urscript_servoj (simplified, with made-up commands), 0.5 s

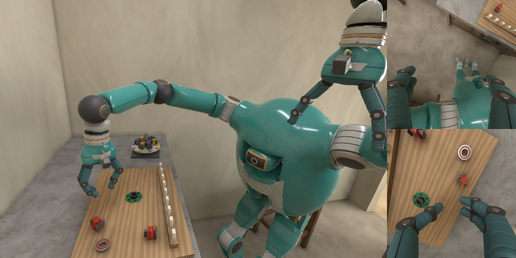R joints 124 51 -93 61 108 -86 31, 645 -184 915, -1 1 -100, 100 7 0, 30, tips 0 -24 145, 12 23 146, -12 23 146. L joints 156 86 -71 115 -39 115 -13, 301 219 1181, 0 0 -100, 0 -100 0, 126, tips 0 75 145, 12 -74 147, -12 -74 147. Torso joints 383. Base. Camera 736 333 1286, -59 -73 -34, -80 60 8
right: servoj([2.1629, 0.8867, -1.6149, 1.0648, 1.8887, -1.5092, 0.5483])
right: rq_move(195)
right: set_thumb([0.000, -0.024, 0.145])
right: set_index([0.012, 0.023, 0.146])
right: set_middle([-0.012, 0.023, 0.146])
left: servoj([2.7210, 1.4945, -1.2447, 2.0029, -0.6778, 2.0046, -0.2303])
left: rq_move(0)
left: set_thumb([0.000, 0.075, 0.145])
left: set_index([0.012, -0.074, 0.147])
left: set_middle([-0.012, -0.074, 0.147])
set_torso([0.383])
set_base([0.000, 0.000, 0.0000])

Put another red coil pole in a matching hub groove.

right: servoj([2.1080, 0.6802, -1.5967, 0.7750, 1.8623, -1.4978, 0.3784])
right: rq_move(194)
right: set_thumb([0.000, -0.025, 0.145])
right: set_middle([-0.012, 0.024, 0.146])
left: servoj([2.7209, 1.4949, -1.2446, 2.0018, -0.6774, 2.0046, -0.2309])
